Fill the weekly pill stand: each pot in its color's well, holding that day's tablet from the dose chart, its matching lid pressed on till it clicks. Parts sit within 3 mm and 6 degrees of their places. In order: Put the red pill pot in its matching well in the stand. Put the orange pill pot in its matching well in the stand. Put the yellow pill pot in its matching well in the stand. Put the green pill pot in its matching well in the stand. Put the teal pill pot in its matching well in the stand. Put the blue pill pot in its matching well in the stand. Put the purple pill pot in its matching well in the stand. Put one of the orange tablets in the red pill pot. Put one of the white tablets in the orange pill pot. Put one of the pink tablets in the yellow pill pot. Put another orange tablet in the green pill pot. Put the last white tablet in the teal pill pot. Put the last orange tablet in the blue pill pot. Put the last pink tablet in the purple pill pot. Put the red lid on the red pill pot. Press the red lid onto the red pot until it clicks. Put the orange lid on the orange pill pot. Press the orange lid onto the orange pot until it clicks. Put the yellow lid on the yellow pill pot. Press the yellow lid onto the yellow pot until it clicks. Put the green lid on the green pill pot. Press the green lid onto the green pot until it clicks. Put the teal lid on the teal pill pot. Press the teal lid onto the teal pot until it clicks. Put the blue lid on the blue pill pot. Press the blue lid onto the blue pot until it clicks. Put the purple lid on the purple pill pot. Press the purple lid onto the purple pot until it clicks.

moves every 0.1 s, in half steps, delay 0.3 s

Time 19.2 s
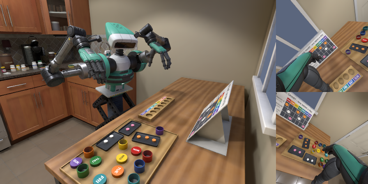C520 R454542417500600500573500432096t515488623i521606624m504606625r487607622l472604602e379550458 L530538468500600501426499568096t515512623i521394624m504394625r487393622l472396602e551513557

hold
B499497503
B498490510
R497500499 B497480520
B496471530
B494464537
B494459542
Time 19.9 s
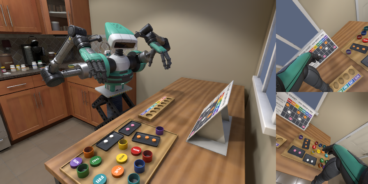C520 R456541415500600500575500434096t515488623i521606624m504606625r487607622l472604602e379550453 L530538469499600500424499565096t515512623i521394624m504394625r487393622l472396602e548513558

L498498501 B494456546
B494455547
B493457544
B494462539
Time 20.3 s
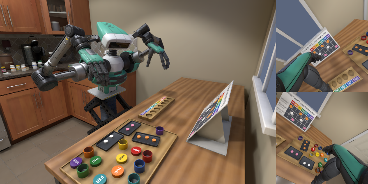C520 R460542406500600500582500442096t515488623i521606624m504606625r487607622l472604602e379550439 L527538467500600501418499557096t515512623i521394624m504394625r487393622l472396602e539513558

B495468533
B496476525
B498486515
hold
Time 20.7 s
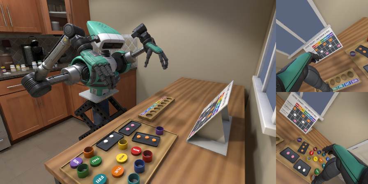C520 R466542396500600501588500453096t515488623i521606624m504606625r487607622l472604602e382550419 L525537465500600501411499546096t515512623i521394624m504394625r487393622l472396602e525513558

hold
hold
hold
hold
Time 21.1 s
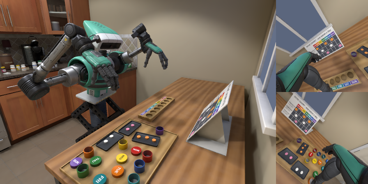C520 R469542394500600501590500457096t515488623i521606624m504606625r487607622l472604602e385550411 L525538465499600501410499543096t515512623i521394624m504394625r487393622l472396602e520513557

hold
hold
hold
hold
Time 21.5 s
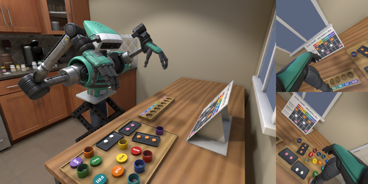C520 R469542394500600500590500457096t515488623i521606624m504606625r487607622l472604602e385550411 L525538465499600501410499543096t515512623i521394624m504394625r487393622l472396602e520513557

Ri501500500r500495501
Rm501500500r500472499l501485506
Ri502500500m502500500r501440477l505454502
Rr502441452l507437478
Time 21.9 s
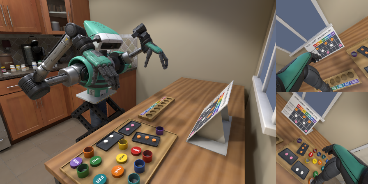C520 R469542394500600500590500457096t515488623i521606624m504606625r487607622l472604602e385550411 L526538466499600501410499543096t515512623i521394624m504394625r487393622l472396602e520513557

Rr505466447l506453454
Rr503492468l504481457
Rr500500492l500499478
Rr500500498l501500496
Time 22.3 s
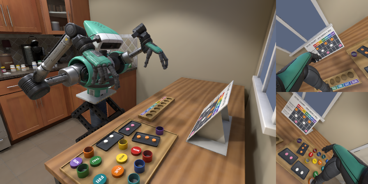C520 R469542394500600500590500456096t515488623i523605624m506606625r490542588l477546594e385550411 L526538466499600501410499543096t515512623i521394624m504394625r487393622l472396602e520513557

Rr499501498l501501498
R500500500
R502502499l500500498
R505506497502498499500l500500499
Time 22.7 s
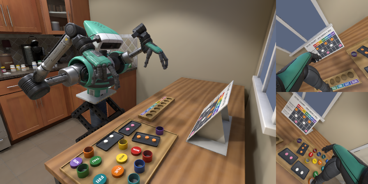C520 R469542394500600500590500457096t515488623i523606624m506606625r490540568l479538562e385550411 L525538466499600501410499543096t515512623i521394624m504394625r487393622l472396602e520513557

R508508495504498500500
R510510494504498500500
R513514494505496497500e506510499 Le500500500
R516518495505496497500e508514497
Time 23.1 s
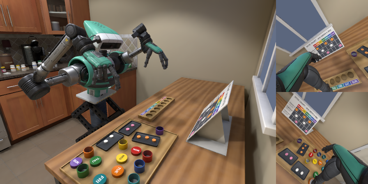C520 R469543393501600501590500457096t515488623i523606624m506606625r490540566l479539560e385550411 L525538466499600501410499543096t515512623i521394624m504394625r487393622l472396602e520513557

R517518494506496499500e508510497
R521522492508496497500e508508497
R522522491507494496500e512510497
R525526491508494497500e514508496
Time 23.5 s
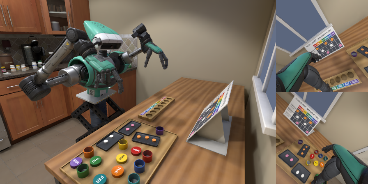C520 R473546392502600505591501459096t515488623i523606624m506606625r490541566l479539560e385551411 L525538466499600501410499543096t515512623i521394624m504394625r487393622l472396602e520513557

R529528494508494497500e514510496
R532532491507494496500e514512496
R535530492508494495500e514510496
R536532494508492497500e518510496
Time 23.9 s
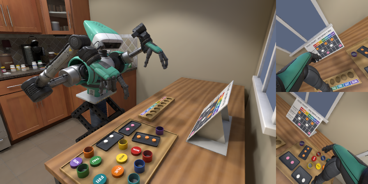C520 R478552390503599511593502463096t515488623i523606624m506606625r490541566l479539560e388553410 L525538466499600501410499543096t515512623i521394624m504394625r487393622l472396602e520512557

R537532495507492496500e518510496
R541534498507494496500e518506496
R543538497505494497500e525506494
R543534497503494498500e523502495
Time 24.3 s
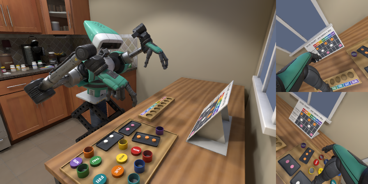C520 R486559389504598517595501469096t515488623i523606624m506606625r490541566l479539560e391555409 L526537465499600501410499543096t515512623i521394624m504394625r487393622l472396602e520513557

R541536498503494498500e523500495
R541534498501494497500e518494496
R538532497499494498500e518490496
R536530494499494498500e517488497
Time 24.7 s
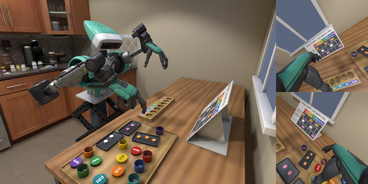C520 R496568388505597522597501474096t515488623i523606624m506606625r490541566l479539560e398556408 L526538466499600501410499543096t515512623i521394624m504394625r487393622l472396602e520512557

R533530493499496498500e517488497
R531530493496498500500e521490496
R529528489494498501500e519486497
R525524487493498500500e515482498
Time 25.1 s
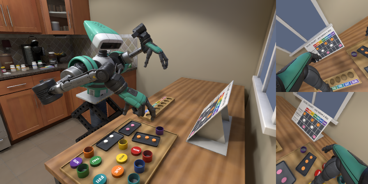C520 R503574387505597522598500478096t515488623i523606624m506606625r490541566l479539560e401554407 L526537466499600501410499543096t515512623i521394624m504394625r487393622l472396602e520513557

R520522483493498500500e515484498
R516520480491500501500e515486498
R514516477491500501500e509478499
R509514478491500501500e509480499
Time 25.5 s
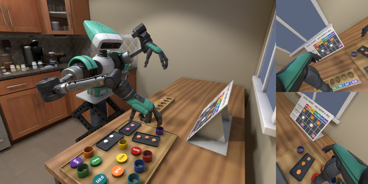C520 R509580384503598518598500480096t515488623i523606624m506606625r490541566l479539560e405551406 L525538466499600501410499543096t515512623i521394624m504394625r487393622l472396602e520512557

R506512475491502501500e509484499
R503512475491502501500e509484499
R500508474491502501500e503484501
R498506475491502501500e504484500
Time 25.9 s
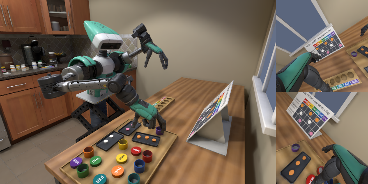C520 R511584379502599512598500480096t515488623i523606624m506606625r490541566l479539560e408548406 L526538466499600501410499543096t515512623i521394624m504394625r487393622l472396602e520513557

R497504476492502503500e503486501
R496502479492504503500e504488500
R497500481494502501500e503490501
R498500485496502500500e503492501
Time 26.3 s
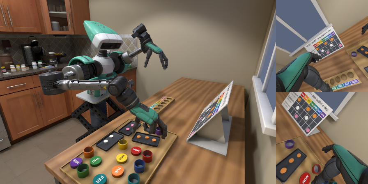C520 R511586372501600505598500478096t515488623i523606624m506606625r490541566l479539560e410543406 L526538466499600501410499543096t515512623i521394624m504394625r487393622l472396602e520513557

R496500490496502500500e500494500
R497498492e500496500
Re500498500
hold
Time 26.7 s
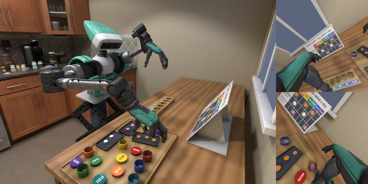C520 R511586369500600501597500477096t515488623i523606624m506606625r490541566l479539560e410542406 L525537466499600501410499543096t515512623i521394624m504394625r487393622l472396602e520513557

hold
R498500501
hold
Rt500505501i500491501m500494500 L503500512
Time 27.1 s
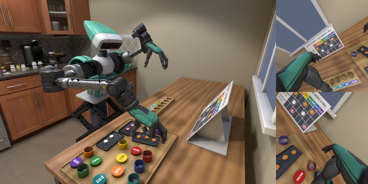C520 R510586368500600500597500477096t515488623i523606624m506606625r490541566l479539560e410541406 L526538466499600501410499543096t515512623i521394624m504394625r487393622l472396602e520513557

R500500500t500511501i500486501m500489500 L511500533
R500502500t500511501i501486501m500488500 L519498557500498500500
R499504503t500512500i501489500m500488500 L523498575500496500500
R499504503t500512500i500489500m500488500 L525498581500494500500
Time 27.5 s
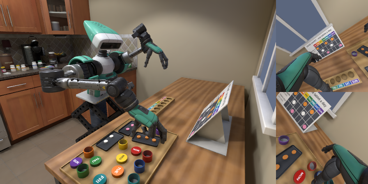C520 R510586368500600500597500477096t515491624i523600625m506603625r490541566l479539560e410541406 L526538467499600501410499543096t515512623i521394624m504394625r487393622l472396602e520513558

R498504501t500513500i500489500m500488500 L526500583500494500500e512508575
R500506500t500513500i500495500m501488500 L526500583501492502500e507508576
R500506500t500504500i500495500m501495500 L528500582501492502500e504510573
R500506500t500503500m500495500 L528498582502492499500
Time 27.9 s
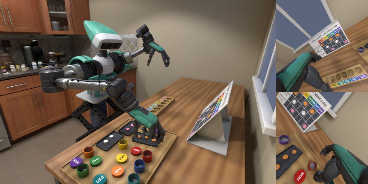C520 R510587368500600500597500476064t515506624i524584626m506587625r490541566l479539560e410542406 L531538483500600500408500540096t515512623i521394624m504394625r487393622l472396602e524515571

R498508501t500499500i500499500m500499500 L526498583502490499500
R498506501t500510499i500496499m500494499r500500498l500500499 L526498583500488500500
R500506500t500501500i500499500m500499500r500499500l501500500 L526500583501488502500
R500508500t500506499i500496499m500496499r500500499 L526500583503488501500
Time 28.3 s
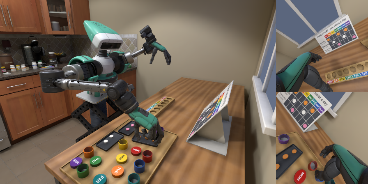C520 R510589368500600500597500477049t515514624i524578626m506578625r490541566l479539560e410542406 L537538501500600500406500534096t515512623i521394624m504394625r487393622l472396602e525517588

R500508500t500498500i500501500m500502500r500500501l500500501 L528500582502488499500e481514564
R498506501 L528500582500488500500
R498506501 L526498583500488500500
R500506500 L526498583500488500500
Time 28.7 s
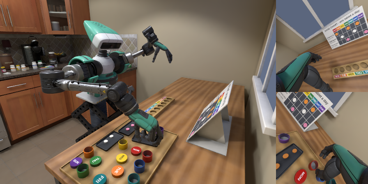C520 R510590368500600500597500477041t515519624i524575625m506575625r490540566l479539559e410542406 L543538519500600500403500525096t515512623i521394624m504394625r487393622l472396602e524522603

R500506500 L526500583500488500500
R500506500 L526500583502488499500
R498506501 L526500583503490501500
R498506501 L528500582501490502500
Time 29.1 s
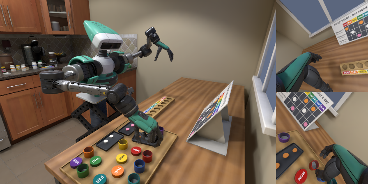C520 R510592368500600500597500477044t515517624i524576625m507577625r490540566l478539560e410543406 L549538537500600499401500516096t515512623i521394624m504394625r487393622l472396602e519527617

R500504500 L528500582500490500500
R500504500 L526498583502490499500
L526498583502492499500
R500502500 L526500583500494500500
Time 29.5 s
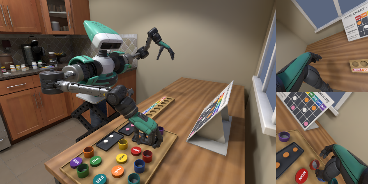C520 R510593368500600500597500477044t515517624i524576625m507577625r490540566l478539560e410543406 L556538558500600499400500508096t515512623i521394624m504394625r487393622l472396602e511534630

R500502500 L526500583500494500500
R500502500 L522500573
R500502500 L519500557500496500500
R500502500 L512498535
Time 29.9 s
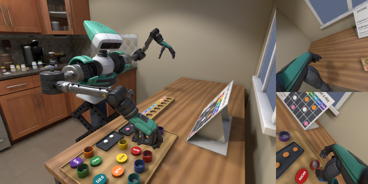C520 R510594368500600500597500477044t515517624i524576625m507577625r490540566l478539560e410543406 L561538573500600500400500503096t515512623i521394624m504394625r487393622l472396602e505538635

L504498514
L499498503502500499500
hold
L500500500
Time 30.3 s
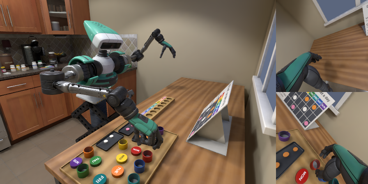C520 R510595368500600500597500477044t515517624i524576625m507577625r490540566l478539560e410544406 L565538584500600499400500501096t515512623i521394624m504394625r487393622l472396602e501541639

hold
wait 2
R498516501
R497534499
R499540498
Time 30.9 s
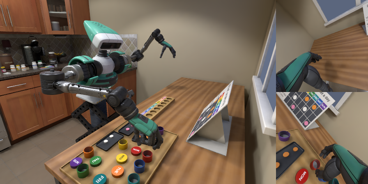C520 R510595368500600500597500477044t515517624i524576625m507577625r490540566l478539560e410544406 L565538584500600500400500501096t515512623i521394624m504394625r487393622l472396602e501541639

R500534500t500503500i500498500m500498500
R500526500t500508500i500492500m500492500
R500516500t500511500i500489500m500489500
Rt500501500i500498500m500498500
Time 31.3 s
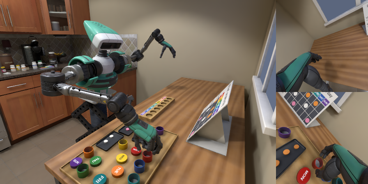C520 R510601368500600500597500477044t515517624i524576625m507577625r490540566l478539560e410545406 L565538584500600500400500501096t515512623i521394624m504394625r487393622l472396602e501541639

Rt500504499m500500499r500500499l501500499
R498504501498500501500t501511497i499499499m500498498r500500497l501500497
Rt501514497i499495499m499495498
Rt501512498r500500497l501500497
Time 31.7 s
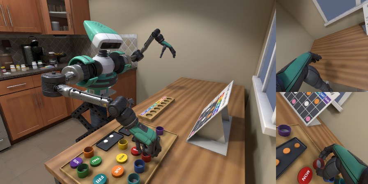C520 R510604368500600500597500477035t515521624i524570625m507572625r490540566l478539560e410546406 L565538584500600500400500501096t515512623i521394624m504394625r487393622l472396602e501541639

R500496500i499494499m500493499r500500497l501500497
R501474502
R503450508t501512498i500493499m500492499r500500497l500500498
R511436536t501513497r500500497l500500498
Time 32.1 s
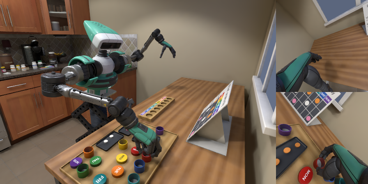C520 R510604368500600499597500477033t515524624i523571625m506573624r490540563l479539557e410546406 L565538584500600500400500501096t515512623i521394624m504394625r487393622l472396602e501541639

R520438565e496478500
R528460586r500501497l500501498
R532484596t500510498i499495499m500495499
R533498602t500505499i499496499m500497499
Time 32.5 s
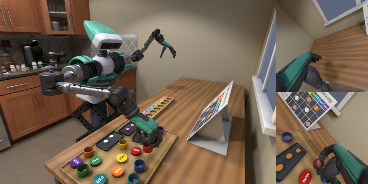C520 R512594374500600500597500477031t515524624i524570625m506571625r490540559l479539554e409544406 L565538584500600500400500501096t515512623i521394624m504394625r487393622l472396602e501541639

R531500599t499490503i500503501m500503501r500500509l500499507
R520500563t499494502i501502501m500501501r500500508
Rt499492503i501502502m500501502r500500507
Rt500501500i500501500
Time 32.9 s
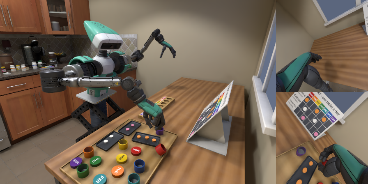C520 R519590397500600499597500477011t516537622i523562624m506564623r490540559l479540553e411541406 L565538584500600500400500501096t515512623i521394624m504394625r487393622l472396602e501541639

Rt500498501i500501501m500501501
R500500500i500499500m500499500
hold
Rm500499500
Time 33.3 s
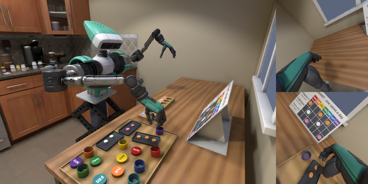C520 R520590400500600500597500477019t515531624i523565625m506565625r490540566l478539559e412541406 L565538584500600500400500501096t515512623i521394624m504394625r487393622l472396602e501541639

R499498498t500498500i500501500m500502500
R498490485t500493500i500507500m500508500
R496482467t500488500i500512500m500512500
R494490442
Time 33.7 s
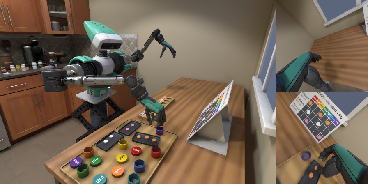C520 R521590400500600500597500477020t515529624i524564625m506564625r490540566l478539559e412541406 L565538584500600500400500501096t515512623i521394624m504394625r487393622l472396602e501541639

R495506421i500506500
R495522413
R494532419
R496530437
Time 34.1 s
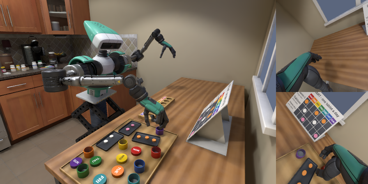C520 R520588390500600500597500477042t515518624i524575625m506576625r490540566l478539559e412541406 L565538584500600500400500501096t515512623i521394624m504394625r487393622l472396602e501541639

R497522457
R498510478
R497504492
hold
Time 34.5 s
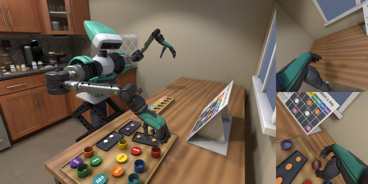C520 R519595375500600500597500477044t515517624i524576625m506576625r490540566l478539559e415544406 L565538584500600500400500501096t515512623i521394624m504394625r487393622l472396602e501541639

hold
R500500500502500499500
hold
hold
R502514503
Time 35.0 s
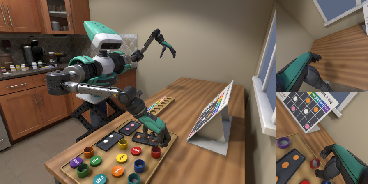C520 R518596373500600500597500477044t515517624i524576625m506576625r490540566l478539559e416544406 L565538584500600500400500501096t515512623i521394624m504394625r487393622l472396602e501541639

R504528507e503498501
R505534504
R503530501t500504500i500497500m500497500
R500524500t500509500i500491500m500492500
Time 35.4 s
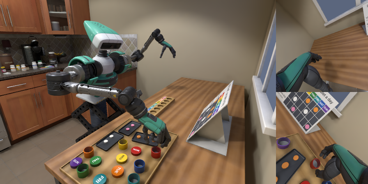C520 R518597373500600500597500477044t515517624i524576625m506576625r490540566l478539559e416545406 L565538584500600500400500501096t515512623i521394624m504394625r487393622l472396602e501541639

R500514500t500503500i500497500m500497500
Rt500506499i500497499m500497499r500500499
R498504501t501511498i499497499m500496499r500500497l501500498
Rt501515497i499494499m500494498
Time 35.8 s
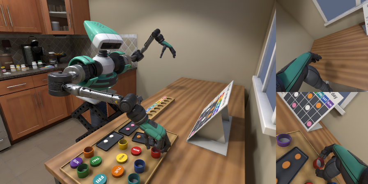C520 R519604373500600500597500477035t515522625i524571626m506572625r490540566l478539559e417545406 L565538584500600500400500501096t515512623i521394624m504394625r487393622l472396602e501541639

Rm500494498r500500497l501501497
R500496500t501514497i499493499m500493498r500500497
R500474504l500500498
R503448512r500500497l500500498
